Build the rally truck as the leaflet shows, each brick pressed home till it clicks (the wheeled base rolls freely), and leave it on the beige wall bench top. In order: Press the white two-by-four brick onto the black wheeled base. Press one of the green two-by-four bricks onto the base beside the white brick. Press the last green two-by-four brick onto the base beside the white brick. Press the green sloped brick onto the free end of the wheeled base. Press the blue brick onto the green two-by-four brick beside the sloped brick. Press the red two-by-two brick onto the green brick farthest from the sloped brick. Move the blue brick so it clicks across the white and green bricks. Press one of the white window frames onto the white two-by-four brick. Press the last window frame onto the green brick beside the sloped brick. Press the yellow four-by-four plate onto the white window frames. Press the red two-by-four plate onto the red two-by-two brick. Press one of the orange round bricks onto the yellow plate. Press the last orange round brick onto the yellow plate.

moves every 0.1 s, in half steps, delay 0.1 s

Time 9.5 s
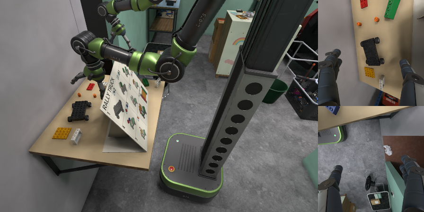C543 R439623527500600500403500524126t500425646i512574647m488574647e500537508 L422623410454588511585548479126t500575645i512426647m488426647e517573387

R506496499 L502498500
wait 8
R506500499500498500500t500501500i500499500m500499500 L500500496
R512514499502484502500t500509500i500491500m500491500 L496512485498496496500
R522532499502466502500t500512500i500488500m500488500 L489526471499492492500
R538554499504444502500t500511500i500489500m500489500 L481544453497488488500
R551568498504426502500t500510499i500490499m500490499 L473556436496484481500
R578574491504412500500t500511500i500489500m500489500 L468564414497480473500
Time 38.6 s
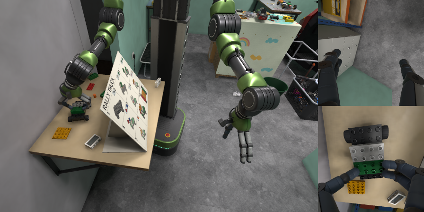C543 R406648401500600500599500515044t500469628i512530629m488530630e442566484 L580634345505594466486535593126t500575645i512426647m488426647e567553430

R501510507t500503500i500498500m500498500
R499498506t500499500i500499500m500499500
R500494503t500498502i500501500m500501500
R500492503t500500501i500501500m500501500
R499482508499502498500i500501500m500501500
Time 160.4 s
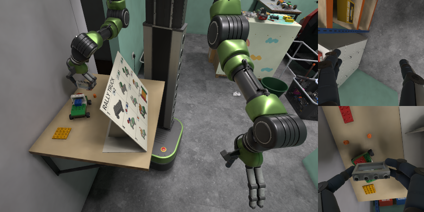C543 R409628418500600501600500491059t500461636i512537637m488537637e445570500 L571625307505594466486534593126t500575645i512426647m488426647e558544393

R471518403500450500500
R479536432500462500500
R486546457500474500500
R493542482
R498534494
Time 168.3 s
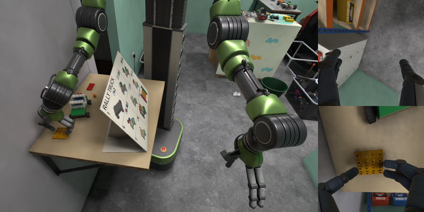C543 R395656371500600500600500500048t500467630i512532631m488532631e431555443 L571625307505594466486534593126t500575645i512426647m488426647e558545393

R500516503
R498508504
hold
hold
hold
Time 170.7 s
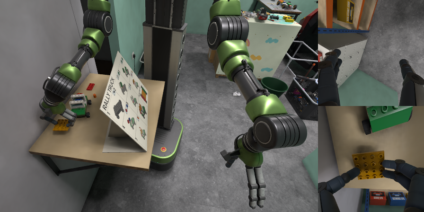C543 R399644378500600501600500504044t500469629i512530631m488530631e436565461 L571625307505594466486534593126t500575645i512426647m488426647e558545393

R521412593502486499500
R511430606499484498500
R505456611497484500500
R506482606497486500500
R508504589497488500500
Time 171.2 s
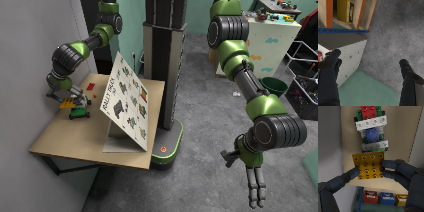C543 R403629396500600501599500514044t500469629i512530631m488530631e441570482 L571625307505594466486534593126t500575645i512426647m488426647e558545393

R506518567498490501500
R504524540498494501500
R501524520
R501516507
R500508503
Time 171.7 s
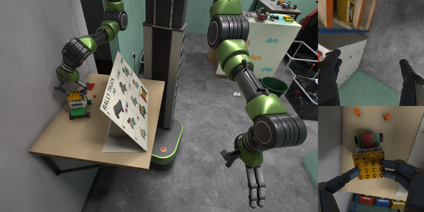C543 R404632409499600500598501520044t500469629i512530631m488530631e444570496 L571625307505594466486534593126t500575645i512426647m488426647e558544393

hold
hold
hold
R498502504
R498506504503502500500
R498510504
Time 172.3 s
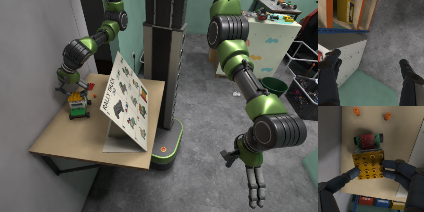C543 R404633409499600500598501520044t500469629i512530631m488530631e444570496 L571625307505594466486534593126t500575645i512426647m488426647e558544393

R500508503
R500508503
R500508503
R500510503
R501514504
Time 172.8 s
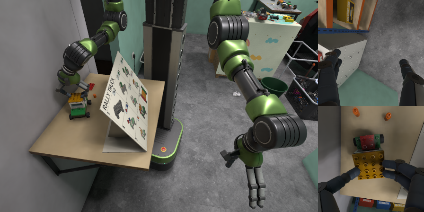C543 R404635409499600501598501519044t500470629i512530631m488530631e444570495 L571625307505594466486534593126t500575645i512426647m488426647e558544393

R501518507502500499500
R501524507
R502528509
R502532509
hold
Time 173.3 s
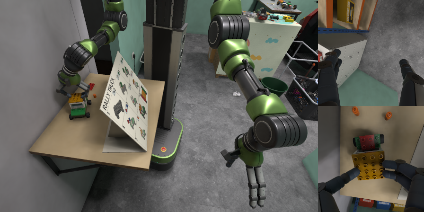C543 R404637409499600501598501519044t500469628i512530629m488530630e444570495 L571625307505594466486534593126t500575645i512426647m488426647e558544393

R500526510
hold
hold
hold
hold
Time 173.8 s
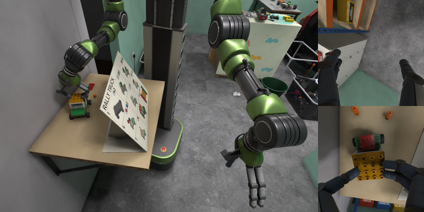C543 R404637409499600500598501519044t500469627i512530629m488530629e444570495 L571625307505594466486535593126t500575645i512426647m488426647e558544392

R501510507t500503500i500498500m500498500
R499498506t500499500i500499500m500499500
R498494504t500498502i500501501m500501501
R498492504t500499502i500501502
R501482507499502498500t500500501i500500501m500500501
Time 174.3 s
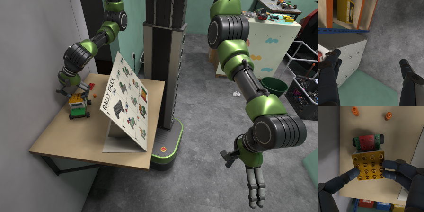C543 R404636409499600501598500519045t500468628i512530629m488530629e444570495 L571626307505594466486534593126t500575645i512426647m488426647e558544393

R501472514499508498500t500504499i500498500m500497500
R502462534497528500500t500501500i500500501m500500501
R501462558497550500500
R498470584497576500500t500498501m500501500
R492484602500596500500
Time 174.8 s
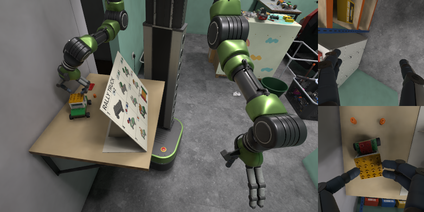C543 R405630416500600500600500500044t500469629i512531631m488530631e446570500 L571625307505594466486534593126t500575645i512426647m488426647e558544393

R484508611504612502500
R478532616507620502500
R478556623507622502500
R484570626506616501500
R493574622503602500500
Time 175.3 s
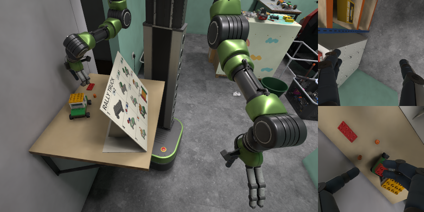C543 R401635440500600501566501425046t500468629i512531631m488530630e449569504 L571625307505594466486534593126t500575645i512426647m488426647e558544393

R499570611498584501500
R504564592497564503500
R504556569497546503500
R503546542498528501500
R501536520500514500500
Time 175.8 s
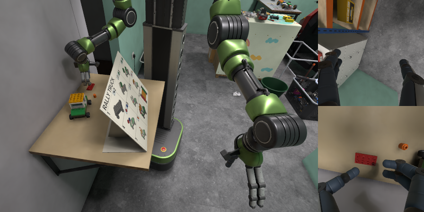C543 R401649460500600500518500402046t500468629i512531631m488530630e456568508 L571625307505594466486534593126t500575645i512426647m488426647e558544393

R499522508
hold
hold
hold
R500508503
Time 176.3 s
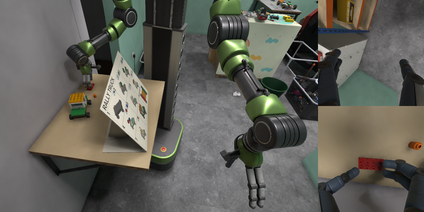C543 R401653462500600500514500401046t500468629i512531631m488530630e455568507 L571625307505594466486534593126t500575645i512426647m488426647e558544393

R501516502497500500500
R501524502
R500526503
R498524501
R498518501
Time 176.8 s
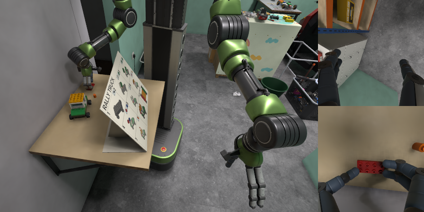C543 R401657462500600499514499401046t500468629i512531631m488530630e455569506 L571625307505594466486534593126t500575645i512426647m488426647e558544393

hold
hold
hold
R500502503t500505500i500495499m500495500
hold
Ri500495499m500495500
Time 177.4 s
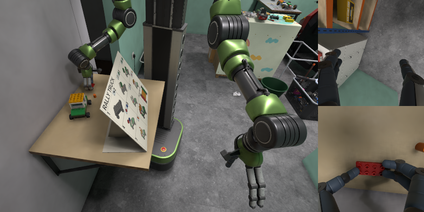C543 R401659462500600499514499401041t500470629i512528631m488529631e454569506 L571625307505594466486534593126t500575645i512426647m488426647e558544393

Rt500501500i500499500m500499500
Rt500503499i500499500m500497499
Rt500504498i500499499m500496498
hold
Rt500505498i500498499m500495498
Rt500504499
Ri500499500
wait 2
R501498502
R501492502
R500482500
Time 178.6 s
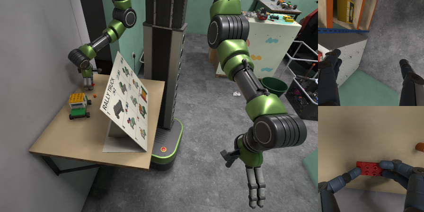C543 R401658462500600499514499401038t500472629i512524629m488530631e455569506 L571625307505594466486534593126t500575645i512426647m488426647e558544393

R499472496500494500500
R498462478500474500500t500502500
R499456460501452502500t500501500i500501501m500496499
R500452436501426502500
R503450421501406502500
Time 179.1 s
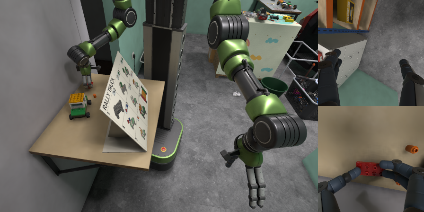C543 R401651457500600500532500405039t500471629i512525630m488529631e454569508 L571625307505594466486534593126t500575645i512426647m488426647e558544393

R512444416500390500500
R520440420499380498500
R522434426499374498500
R515432429499372498500t500503499m500496499
R498438430500380500500t500504499i500499500
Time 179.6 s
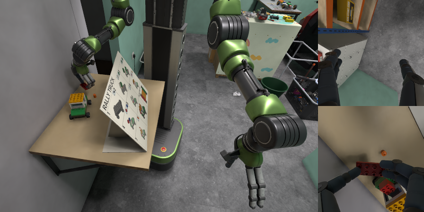C543 R404640440500600500588500453039t500471629i512525630m488529631e451568511 L571625307505594466486534593126t500575645i512426647m488426647e558544393

R483448429500392500500m500495499
R476464435498410501500i500499499
R474480446498428501500m500494498
R481498467498452501500t500504499i500499500
R490512485
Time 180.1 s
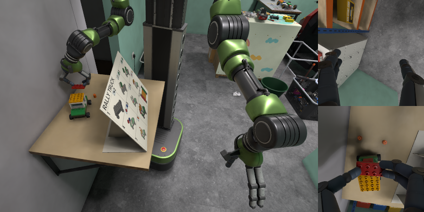C543 R401630425500600501595499532038t500472629i512524629m488530631e451569509 L571625307505594466486534593126t500575645i512426647m488426647e558544393

R497514497t500502500i500501501m500495499
hold
hold
hold
hold
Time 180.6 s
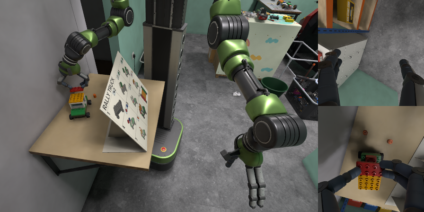C543 R400632423500600500592500538039t500471630i512525630m488529631e451569509 L571625307505594466486534593126t500575645i512426647m488426647e558544393

R500502503504500505500
R501504502508500507500
R503510500
R501518502
R500524503501500502500
R498524501
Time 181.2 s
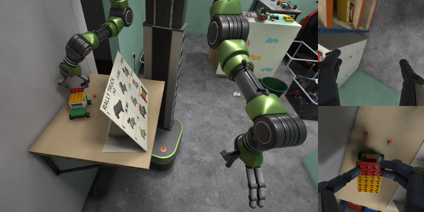C543 R401634423497600504592501538039t500471630i512525630m488529631e449569508 L571625307505594466486534593126t500575645i512426647m488426647e558544393

R500520500
R500514500
R500510500
R500510500
R500508500
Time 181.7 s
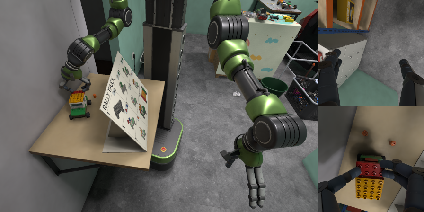C543 R401638423497600504592502538039t500471630i512525630m488529631e449569507 L571625307505594466486534593126t500575645i512426647m488426647e558544393

R500508500
R500506500
R498506501
R500510503
R501514504
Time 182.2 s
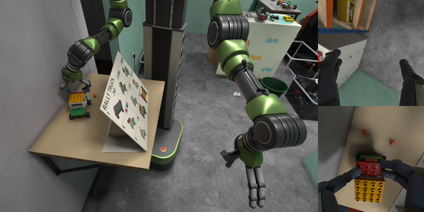C543 R401640422497600504592502538039t500471630i512525630m488529631e449569507 L571625307505594466486534593126t500575645i512426647m488426647e558544393

R502518506502500499500
R501520507t500504499m500496499
R501518507t500505498i500499499
hold
Rm500495500
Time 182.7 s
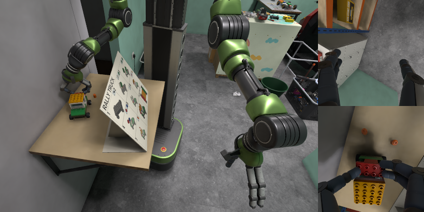C543 R401641422497600504592502538039t500471629i512524630m488529630e449569506 L571625307505594466486534593126t500575645i512426647m488426647e558544393

Rt500505499i500499500
hold
hold
R501506507t500503500m500497500
R499498506t500499500m500499500
Rt500498500i500502500m500502500
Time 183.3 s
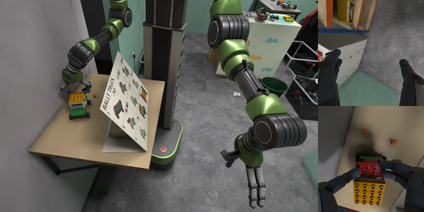C543 R401641422497600504592502538038t500471629i512523630m488529630e449569507 L571625307505594466486534593126t500575645i512426647m488426647e558544393

R500496503500500500500t500497500i500504500m500503501
R500484503
R501472504500502500500m500501500
R507462515497508500500i500505500
R517462530495518497500i500504501
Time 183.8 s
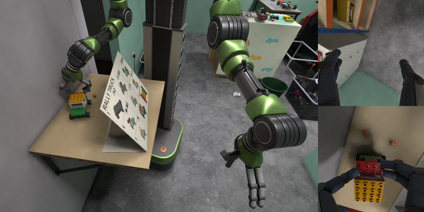C543 R401639423497600504592501538044t500468629i512527630m488531631e449569507 L571625307505594466486534593126t500575645i512426647m488426647e558544393

R533482553493534495500
R545508572493546495500t500499501
R547542570496552495500i500501500
R541564557496552495500
R529570539499542496500
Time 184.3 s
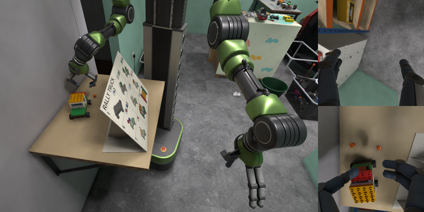C543 R409639434500600500599500510047t500467629i512531631m488531630e451567518 L571625307505594466486534593126t500575645i512426647m488426647e558544393

R519566526499530496500t500504500i500496500m500496500
R511550514500518497500t500512500i500488500m500488500
R506536508t500512500
Rt500502499i500498500m500499500
R500508503t500502500i500498500m500498500
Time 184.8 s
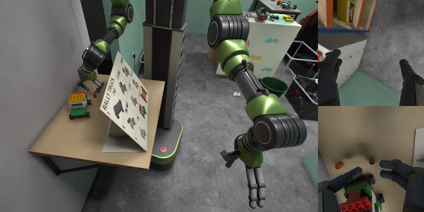C543 R412651439503600500600497492027t500477630i512521631m488521630e450567517 L571625307505594466486534593126t500575645i512426647m488426647e558544393

Rt500502499
Rt500506498i500496499m500496499
Rt500501500i500499500m500500501
Rt500502500i500498500m500499500
R500504503t500499501i500499500
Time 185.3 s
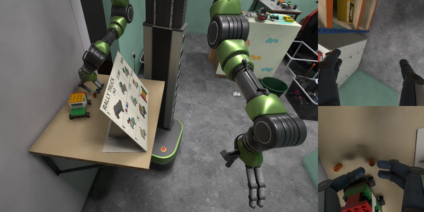C543 R412651439503600500600497492024t500479629i512520630m488521631e450567516 L571625307505594466486534593126t500575645i512426647m488426647e558544393

R501514502t500502499i500498499m500498499
R501524502t500500501i500499500m500499500
R500528500t500502499i500498499m500498499
R498528501t500503499
R498522501t500500501i500500501m500499501
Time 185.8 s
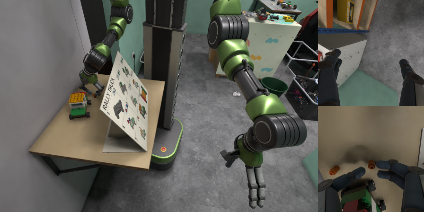C543 R413656438503600500600497492020t500481628i512518630m488519630e449567515 L571625307505594466486534593126t500575645i512426647m488426647e558544393

R498516504i500501501m500500501
R500508503t500498501
hold
hold
hold
Rt500505500i500495500m500495500
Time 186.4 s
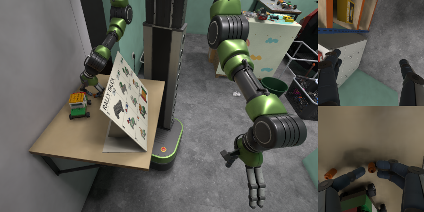C543 R413658439503600500600497492022t500480629i512519630m488519631e449568514 L571625307505594466486534593126t500575645i512426647m488426647e558544393

hold
Rt500505500i500495500m500495500
Rt500505500i500495500m500495500
Rt500505500i500495500m500495500
Rt500505500i500495500m500495500
